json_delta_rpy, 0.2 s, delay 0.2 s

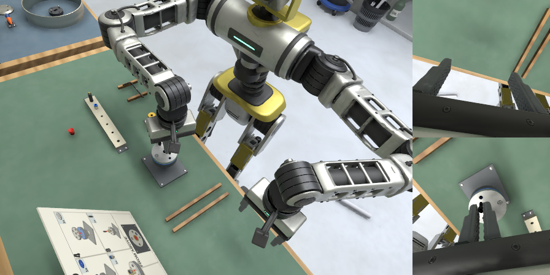R 417 33 141, 0 0 -100, 89 -45 0, 8. L 422 331 172, 0 0 -100, -10 -100 0, 90. Base. Camera 699 308 756, -50 -31 -81, -67 73 14

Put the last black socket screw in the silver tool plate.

{"right": {"grip": 0.00}}
